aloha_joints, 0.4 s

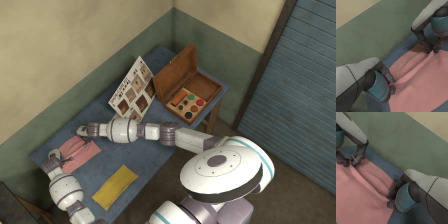R joints 66 -2 -62 47 25 -53 38, 871 153 21, 0 1 -100, 98 21 0, 0, tips 21 45 154, 31 61 155, 7 62 153. L joints 49 30 -28 63 42 -54 -3, 859 357 18, 0 -1 -100, -98 18 -1, 0, tips 23 -54 148, 30 -73 152, 6 -69 151. Torso joints 553. Base. Camera -43 298 1608, 37 -36 -85, -70 -71 0
[0.861, 0.522, -0.488, 1.094, 0.730, -0.942, -0.056, 0.00, 0.023, -0.054, 0.148, 0.030, -0.073, 0.152, 0.006, -0.069, 0.151, 1.147, -0.032, -1.075, 0.814, 0.429, -0.928, 0.663, 0.00, 0.021, 0.045, 0.154, 0.031, 0.061, 0.155, 0.007, 0.062, 0.153, 0.553, 0.000, 0.000, 0.000]

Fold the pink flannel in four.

[0.872, 0.533, -0.485, 1.123, 0.729, -0.974, -0.042, 0.00, 0.025, -0.072, 0.142, 0.030, -0.055, 0.147, 0.006, -0.064, 0.150, 1.165, -0.012, -1.094, 0.858, 0.446, -0.958, 0.681, 0.00, 0.025, 0.080, 0.139, 0.028, 0.040, 0.145, 0.007, 0.054, 0.149, 0.553, 0.000, 0.000, 0.000]
